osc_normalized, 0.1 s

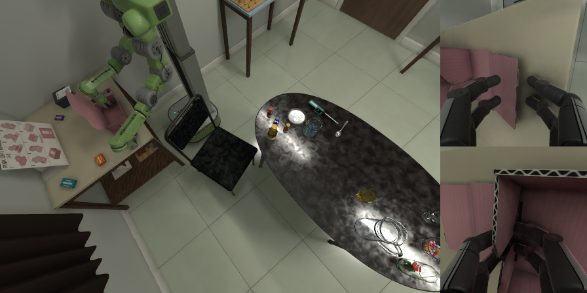R 518 -132 16, 2 -25 -97, -5 97 -25, 0, tips 19 -7 145, 18 6 144, -18 5 145, -18 -7 146. L 515 257 29, -2 -56 -83, 3 83 -56, 39, tips 19 27 146, 18 -28 147, -18 -28 147, -18 28 147. Base. Camera 209 1085 1092, -12 -34 -93, -79 60 -13

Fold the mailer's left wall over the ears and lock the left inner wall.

[0.000, 0.000, 0.000, 0.000, 0.000, 0.000, 1.00, 0.000, 0.000, 0.000, 0.000, 0.000, 0.000, 0.000, 0.000, 0.000, 0.000, 0.000, 0.000, 0.000, 0.000, 0.000, 0.000, 0.000, 0.000, 0.37, 0.000, 0.000, 0.000, 0.000, 0.000, 0.000, 0.000, 0.000, 0.000, 0.000, 0.000, 0.000, 0.000, 0.000, 0.000]
